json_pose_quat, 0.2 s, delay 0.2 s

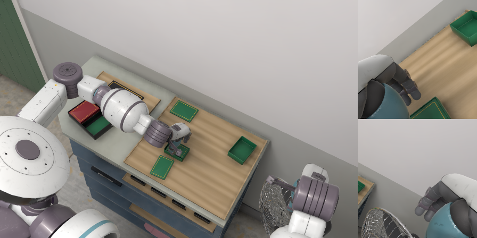R 565 -591 1317, 0 0 -100, 100 0 0, 76, tips 22 10 153, 30 107 155, 6 106 155. L 669 -90 940, 1 3 -100, -100 -1 -1, 61, tips 21 -17 153, 30 -98 155, 5 -98 154. Base. Camera 6 -549 2267, 47 33 -81, 61 -79 3
{"right": {"position": [0.565, -0.591, 1.317], "rotation": [0.001, 0.707, 0.707, 0.001], "gripper": 0.076, "thumb": [0.022, 0.010, 0.153], "index": [0.030, 0.107, 0.155], "middle": [0.006, 0.106, 0.155]}, "left": {"position": [0.669, -0.090, 0.940], "rotation": [0.016, -0.711, 0.703, 0.008], "gripper": 0.061, "thumb": [0.021, -0.017, 0.153], "index": [0.030, -0.098, 0.155], "middle": [0.005, -0.098, 0.154]}, "base": [0.000, 0.000, 0.000]}

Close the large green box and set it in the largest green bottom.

{"right": {"index": [0.030, 0.106, 0.155], "middle": [0.006, 0.106, 0.154]}, "left": {"position": [0.647, -0.088, 0.944], "rotation": [0.017, -0.606, 0.795, 0.009], "gripper": 0.063, "thumb": [0.021, -0.016, 0.153], "index": [0.030, -0.100, 0.155], "middle": [0.006, -0.099, 0.154]}}
